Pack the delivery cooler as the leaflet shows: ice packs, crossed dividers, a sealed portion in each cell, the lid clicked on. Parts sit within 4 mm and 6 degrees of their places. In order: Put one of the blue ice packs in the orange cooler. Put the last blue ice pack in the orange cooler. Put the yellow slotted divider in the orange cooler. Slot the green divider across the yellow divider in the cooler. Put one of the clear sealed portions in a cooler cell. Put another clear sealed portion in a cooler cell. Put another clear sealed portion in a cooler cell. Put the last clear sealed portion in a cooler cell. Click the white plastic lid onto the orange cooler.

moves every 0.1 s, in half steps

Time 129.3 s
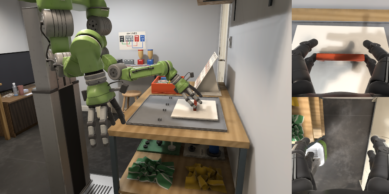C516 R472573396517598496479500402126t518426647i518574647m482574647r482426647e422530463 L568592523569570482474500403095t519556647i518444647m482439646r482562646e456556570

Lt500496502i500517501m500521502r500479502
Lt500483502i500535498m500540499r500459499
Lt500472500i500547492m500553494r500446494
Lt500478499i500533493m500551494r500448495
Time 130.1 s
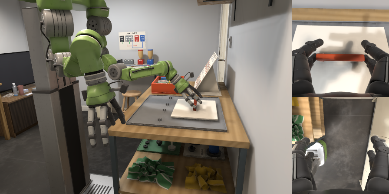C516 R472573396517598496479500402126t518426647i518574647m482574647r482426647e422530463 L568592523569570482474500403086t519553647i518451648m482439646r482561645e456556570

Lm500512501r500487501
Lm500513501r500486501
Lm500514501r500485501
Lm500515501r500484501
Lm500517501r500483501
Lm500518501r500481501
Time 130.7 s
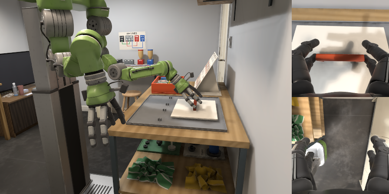C516 R472573396517598496479500402126t518426647i518574647m482574647r482426647e422530463 L568592523569570481474500403091t519554647i518447647m482439645r482560645e456556570

L498484501m500519501r500480501
L498460501501500502500m500521501r500479501
L498430501500500506500m500522501r500478501
L499402503502498510500m500523501r500477501
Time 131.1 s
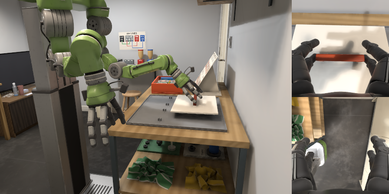C516 R472573396517598496479500402126t518426647i518574647m482574647r482426647e422530463 L568583523568571482474500403091t519554647i518447647m482440645r482560645e457554569

L500384504503498514500m500524501r500475501e544454480
L499376509504500518500m500526501r500474501e558446477
L498382529505500519500m500527501r500473501
L492400558506498521500m500528501r500472501
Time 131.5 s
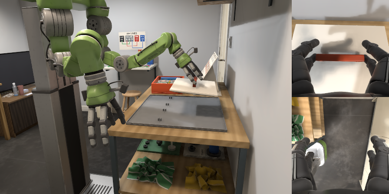C516 R472573396517598496479500402126t518426647i518574647m482574647r482426647e422530463 L567559527559579485475500403091t519554647i518447647m482440645r482560645e466544566

L484426589506498521500m500529501r500471501
L481452609506500521500m500530501r500470501
L478472621506500521500m500531501r500469501
L479476623505498519500m500533501r500468501
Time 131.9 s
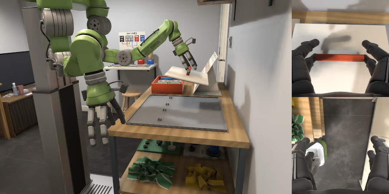C516 R472573396517598496479500402126t518426647i518574647m482574647r482426647e422530463 L563550549547587488475500403091t519554647i518447647m482440646r482560646e469536572

L479480623504498518500m500534500r500467500
L479480623504498516500m500535500r500465500
L477482623504498511500m500536499r500464499
L475484624503498508500m500537499r500463499
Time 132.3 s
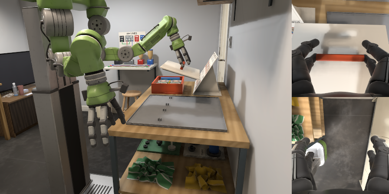C516 R472573396517598496479500402126t518426647i518574647m482574647r482426647e422530463 L559546574540591490476500403091t519554647i518447647m482440646r482560646e469531581

L475486624502498506500m500538499r500462499e497490544
L475488624501498502500m500539498r500461498e497496544
L476486622499498498500m500540498r500460498e495496544
L476490622500498494500m500541498r500459498e489498545
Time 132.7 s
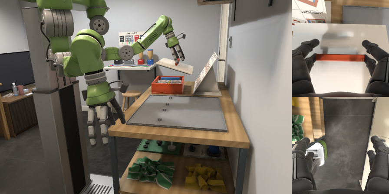C516 R472573397517598496479500402126t518426647i518574647m482574647r482426647e422530463 L555544600540591490477499403091t519554647i518447647m482440646r482560646e467530590

L476490622499498492500m500542497r500458497e487504545
Re502500499 L474494620498498488500m500543497r500457497e489510547
L474494620499498485500r500456497e487510545
Re502498499 L474494620498498484500m500544496r500455496e486512548
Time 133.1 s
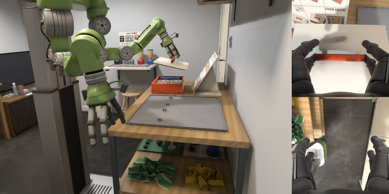C516 R472573397517598496479500402126t518426647i518574647m482574647r482426647e422530463 L551543622547587489478500403091t519554647i518447647m482440646r482560646e464531600

L474496620498498482500m500545496
L476500620497498480500r500454496
L478522608497498480500m500546496
L479556589497498480500
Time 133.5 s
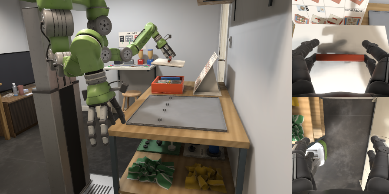C516 R472573397517598496479500402126t518426647i518574647m482574647r482426647e422530463 L546544646559580486478500402091t519554647i518447647m482440646r482560646e461534610

L485588559498498482500
L491606527498498482500
L494600507499498485500
L497578497498498490500
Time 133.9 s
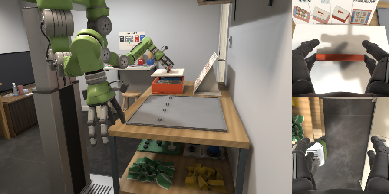C516 R472573397517598496479500402126t518426647i518574647m482574647r482426647e422530463 L545566655569571485479500402091t519554647i518447647m482440646r482560646e454546610

L496548495500498494500
L496522495
hold
hold
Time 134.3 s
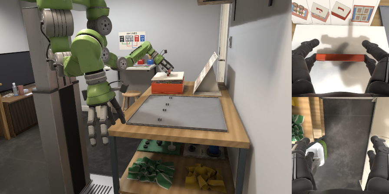C516 R472573397517598496479500402126t518426647i518574647m482574647r482426647e422530463 L545570654570569485480500402091t519554647i518447647m482440646r482560646e452549608

hold
L500510500
L500522500
L499528498
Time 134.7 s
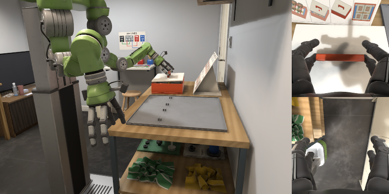C516 R472573397517598496479500402126t518426647i518574647m482574647r482426647e422530463 L545574654570570485480500402091t519554647i518447647m482440646r482560646e452550608

L497526499
L497524499
L498522501
L498526501r500453496
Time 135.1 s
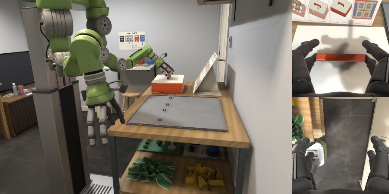C516 R471573396517598496479500402126t518426647i518574647m482574647r482426647e422530463 L545577654571569486480501402091t519554647i518447647m482441646r482561646e452551607

L498534501
L498538501
L498540501
hold
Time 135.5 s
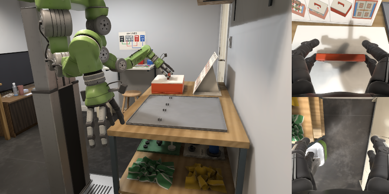C516 R471574396518598496479500402126t518426647i518574647m482574647r482426647e422530463 L545577654572568486480501402091t519554647i518447647m482441646r482561645e452552607

L499536503
L499524503
L498512501m500545496
L498500501
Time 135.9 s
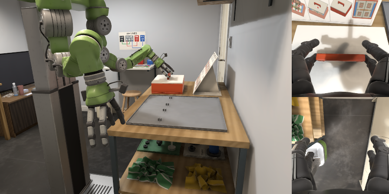C516 R471573396517598496479500402126t518426647i518574647m482574647r482426647e422530463 L545577654571569486480500402091t519554647i518447647m482442646r482561645e452551607

L498492501
L498490501e503502501
Le503502501
hold
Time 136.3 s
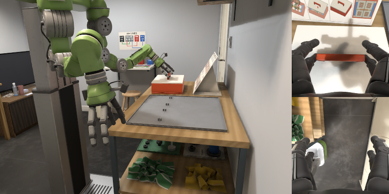C516 R472573397517598496479500402126t518426647i518574647m482574647r482426647e422531463 L545577654570570485480500402091t519554647i518447647m482442646r482561646e452552607

hold
Lm500514502r500484503
Lm500495501r500502502
Lr500500502
Lm500494500r500500502
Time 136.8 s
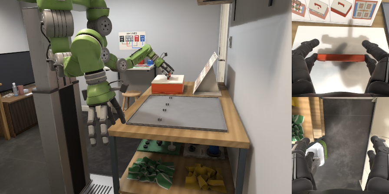C516 R472573397517598496479500402126t518426647i518574647m482574647r482426647e422531463 L545575654571569486480500402091t519554647i518447647m482439647r482564647e452551607

Lm500492499r500502501
Lm500495499r500504500
Lm500498500r500508499
Lr500506499
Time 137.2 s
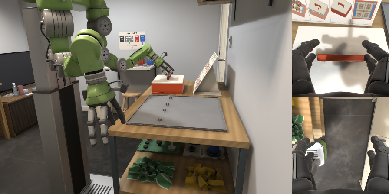C516 R472573397517598496479500402126t518426647i518574647m482574647r482426647e422531463 L545576654570570486480500402091t519554647i518447647m482432646r482568647e452551607

Lr500503499
hold
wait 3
L497498497
hold
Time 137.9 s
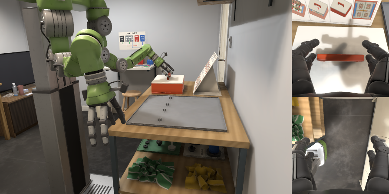C516 R472573397517598496479500402126t518426647i518574647m482574647r482426647e422531463 L545576654570570485480500402092t519554647i518447647m482433647r482571646e452551607

hold
hold
L498472501
L498442501
L498412501
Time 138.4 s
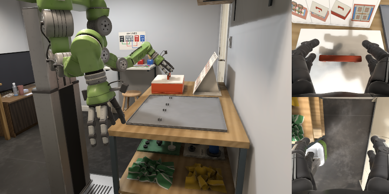C516 R472573397517598496479500402126t518426647i518574647m482574647r482426647e422531463 L545570654570570486480500402092t519554647i518447647m482433647r482571646e452550608

L497402499
L497410499
L500430500
L500462500
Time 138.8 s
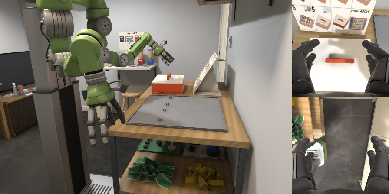C516 R472573397517598496479500402126t518426647i518574647m482574647r482426647e422531463 L545552654570570486480500402092t519554647i518447647m482433647r482571646e455542611

L498484501
hold
hold
hold
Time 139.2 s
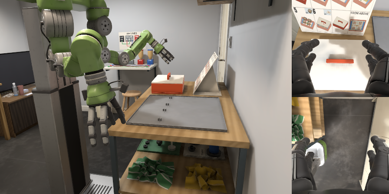C516 R472573397517598496479500402126t518426647i518574647m482574647r482426647e422531463 L545551654570570485480500402092t519554647i518447647m482433647r482571646e456541611

hold
hold
hold
hold
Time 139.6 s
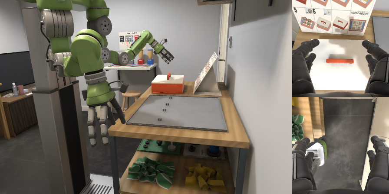C516 R472573397517598496479500402126t518426647i518574647m482574647r482426647e422531463 L545551654570570485480500402092t519554647i518447647m482433647r482571646e456541611

hold
hold
hold
hold
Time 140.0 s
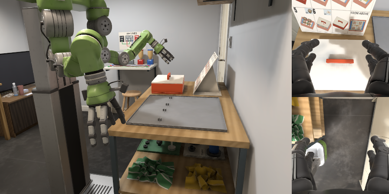C516 R472573397517598496479500402126t518426647i518574647m482574647r482426647e422531463 L545551654570570485480500402092t519554647i518447647m482433647r482571646e456541611

done
